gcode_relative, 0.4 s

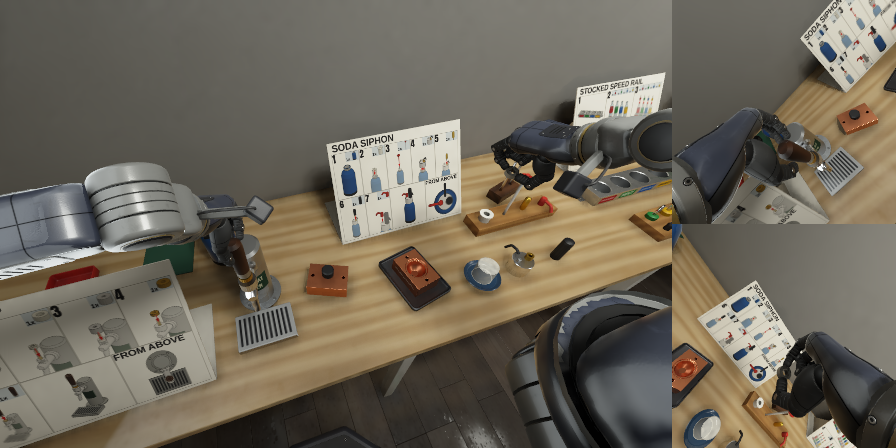R 421 -457 377, 27 -20 -94, 94 27 21, 9, tips 17 30 106, 18 62 108, 6 45 64, -10 42 58, -22 41 52. L 450 56 321, -1 1 -100, -97 23 1, 38, tips 15 -20 125, 24 -73 125, 6 -73 125, -10 -40 64, -21 -39 58. Base. Head -17 49. Camera 108 -24 725, 63 -20 -75, -30 -95 0

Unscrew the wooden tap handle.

T1 G91 G1 X0.0 Y0.0 Z0.0 A0.0 B0.0 C0.0 S4.7
T1 M100 (thumb) 1.1 -0.7 0.4
T2 G91 G1 X-0.4 Y0.0 Z0.5 A0.0 B0.1 C-36.0 S38.2
T2 M100 (ring) 0.0 0.1 1.1
T2 M100 (little) -0.5 -0.1 1.4
